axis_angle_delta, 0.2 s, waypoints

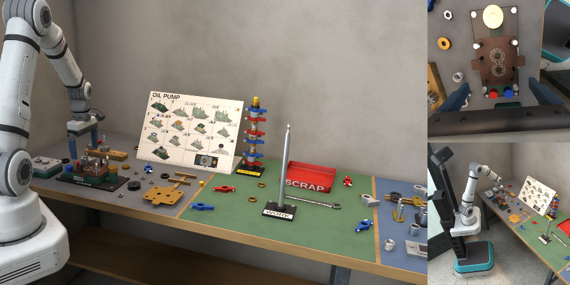R 400 337 917, 0 1 -100, -87 -49 0, 110. Base. Camera -112 -967 1459, 62 70 -35, 76 -65 3

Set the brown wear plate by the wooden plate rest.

position: 0.0 0.0 -4.8; rotation: -0.82 0.54 0.20 0.3
